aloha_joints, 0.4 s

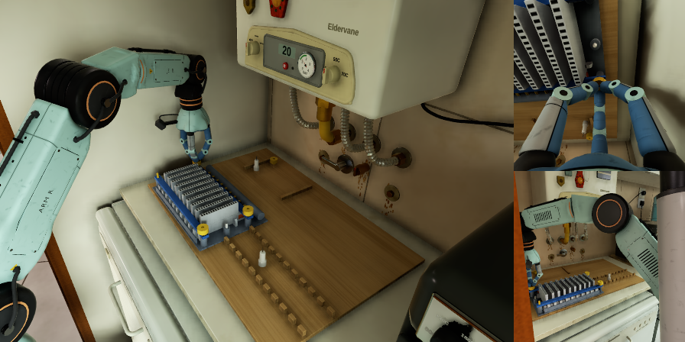R joints -33 28 65 -8 78 -18, 491 296 80, -1 -3 -100, 62 79 -3, 4, tips 0 -10 147, 9 4 146, -8 5 146. Torso joints 105. Base. Camera 119 -526 580, 50 69 -53, 82 -58 1
[-0.577, 0.489, 1.139, -0.139, 1.360, -0.308, 0.03, 0.000, -0.010, 0.147, 0.009, 0.004, 0.146, -0.008, 0.005, 0.146, 0.105, 0.000, 0.000, 0.000]

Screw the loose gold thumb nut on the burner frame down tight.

[-0.576, 0.493, 1.114, -0.135, 1.389, -0.446, 0.04, 0.000, -0.011, 0.146, 0.009, 0.006, 0.146, -0.010, 0.005, 0.147, 0.105, 0.000, 0.000, 0.000]
